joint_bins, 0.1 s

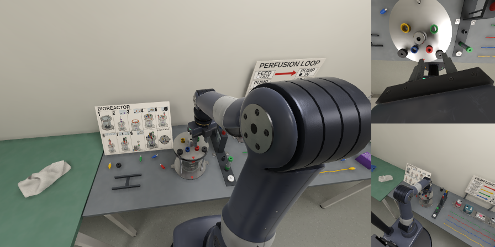R joints -5 16 98 0 66 165, 425 30 258, 0 0 -100, 33 -94 0, 46. Torso joints 533. Base. Head -7 44. Camera 22 144 763, 72 -8 -69, -11 -99 0

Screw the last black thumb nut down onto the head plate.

116 132 124 128 128 111 107 128 128 128 128 128 128
